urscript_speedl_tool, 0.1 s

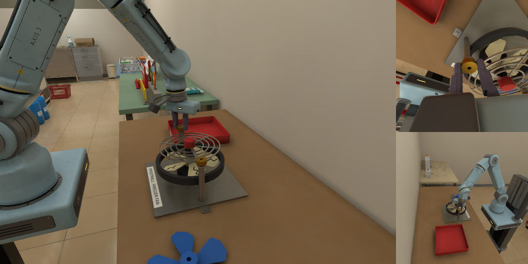R -73 289 694, 0 100 0, 89 0 -46, 25. Base. Camera 429, -1 41 91, 100 2 0

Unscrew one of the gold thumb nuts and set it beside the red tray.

speedl(in_tool([-0.024, 0.008, 0.000, 0.00, -0.01, -2.14]), a=5)
rq_move(198)
set_base([0.000, 0.000, 0.00])
